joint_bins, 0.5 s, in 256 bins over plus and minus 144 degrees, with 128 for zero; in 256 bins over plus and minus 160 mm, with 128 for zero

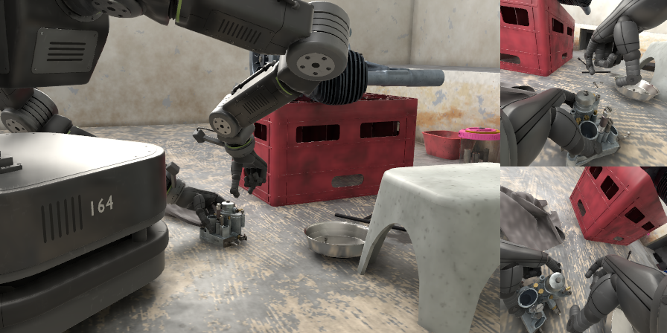R joints 66 54 -107 114 25 -56 84, 447 -196 102, -10 -1 -99, 99 5 -10, 34, tips 13 7 94, 13 71 96, 5 36 62, -8 34 55, -18 33 50. L joints 37 12 -89 74 -10 -16 118, 422 -154 36, -15 -73 -67, -98 21 -1, 64, tips 13 -5 105, 20 -82 105, 5 -81 105, -9 -36 47, -18 -35 43. Torso joints 58. Camera -521 -758 409, 85 48 -21, 49 -87 0

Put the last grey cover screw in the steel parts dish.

125 128 129 128 122 127 133 28 129 139 127 130 119 128 128 128 128 128 128 128 128 128 128 128 128 128 128 128 128 128 155 127 128 128 128 128 128 128 128 128 128 128 128 128 128 128 128
